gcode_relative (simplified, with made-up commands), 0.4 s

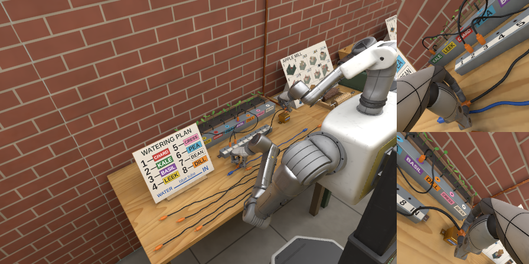R 598 -314 154, 1 -30 -95, 99 -11 5, 2, tips 18 38 122, 19 63 124, 7 48 68, -11 46 60. L 542 112 10, 1 16 -99, -94 -34 -6, 3, tips 17 -35 123, 20 -58 124, 7 -48 68, -11 -46 60. Base. Camera -227 740 1003, 70 -38 -60, -55 -83 -12

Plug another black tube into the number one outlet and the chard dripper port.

T1 G91 G1 X28.1 Y65.1 Z27.5 A9.7 B-0.6 C-1.8 S0.0
T1 M100 (thumb) 1.0 1.0 -0.9
T1 M100 (index) 0.6 -1.2 -1.2
T2 G91 G1 X10.2 Y-16.2 Z27.5 A-13.7 B-2.6 C6.3 S0.0
